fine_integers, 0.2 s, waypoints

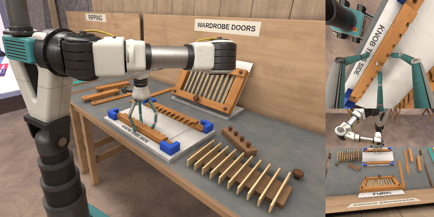R 363 -142 41, 2 1 -100, 97 -24 2, 77, tips 0 -44 201, 39 24 203, -38 23 202. Base. Camera -351 -692 549, 77 47 -42, 53 -85 0
36278,-14169,4068,24686,19359,297,7662,0,-4407,20101,3854,2415,20258,-3795,2338,20219,0,0,0

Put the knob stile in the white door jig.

36277,-14135,4042,24675,19354,398,6316,0,-3428,19976,3520,2084,20051,-3499,1978,19945,33,52,2
